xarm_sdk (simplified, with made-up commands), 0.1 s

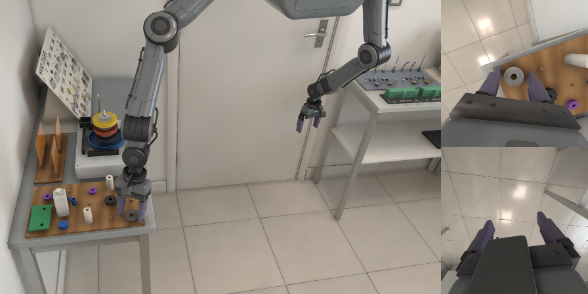R 170 -270 669, 0 0 -100, 11 -99 0, 94. L -269 684 831, -15 15 -98, 64 77 3, 56. Base. Camera -1148 839 1777, 71 -35 -61, -38 -92 8
right.set_servo_cartesian([169.8, -270.2, 669.5, 179.9, -0.1, 6.6])
right.set_gripper_position(850)
left.set_servo_cartesian([-269.5, 683.7, 830.8, 178.5, -12.3, 140.9])
left.set_gripper_position(506)
base.move(0.0, 0.0, 0.0)

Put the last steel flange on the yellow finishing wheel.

right.set_servo_cartesian([170.2, -270.2, 669.6, 179.9, -0.1, 6.6])
left.set_servo_cartesian([-268.7, 683.6, 831.3, 178.5, -12.3, 140.9])
left.set_gripper_position(144)
base.move(-0.1, -0.2, 0.0)
